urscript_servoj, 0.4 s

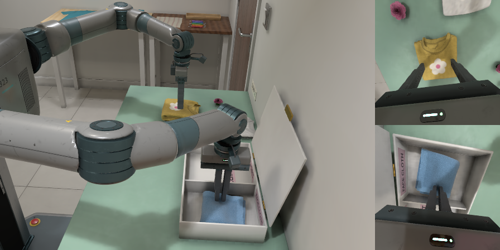R joints 95 20 -105 70 -81 79 -41, 730 -126 45, 0 0 -100, -100 0 0, 8. L joints 98 62 -103 102 92 -83 42, 581 413 62, 0 0 -100, 3 -100 0, 87. Torso joints 600. Base. Camera 639 -818 723, -2 84 -54, 100 4 4
servoj([1.6648, 0.3487, -1.8382, 1.2284, -1.4075, 1.3739, -0.7209]) # right
rq_move(240) # right
servoj([1.7116, 1.0800, -1.7945, 1.7868, 1.6136, -1.4557, 0.7304]) # left
rq_move(81) # left
set_torso([0.600])
set_base([0.000, 0.000, 0.0000])

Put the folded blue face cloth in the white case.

servoj([1.6605, 0.3465, -1.8389, 1.2244, -1.4089, 1.3724, -0.7224]) # right
rq_move(228) # right
set_base([0.000, 0.000, 0.0003])
